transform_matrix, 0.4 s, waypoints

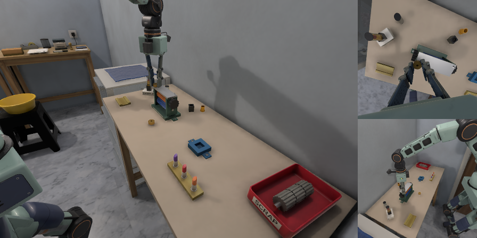R 606 69 126, 0 0 -100, 24 -97 0, 24. Base. Camera 94 -440 388, 68 50 -54, 60 -80 1
matrix: 0.971 0.237 0.003 0.606 0.237 -0.971 0.001 0.069 0.003 0.000 -1.000 0.126; gripper: 0.024
base: 0.000 0.000 0.000

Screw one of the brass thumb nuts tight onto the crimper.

matrix: 0.976 0.220 -0.005 0.604 0.220 -0.976 0.003 0.071 -0.004 -0.004 -1.000 0.125; gripper: 0.009
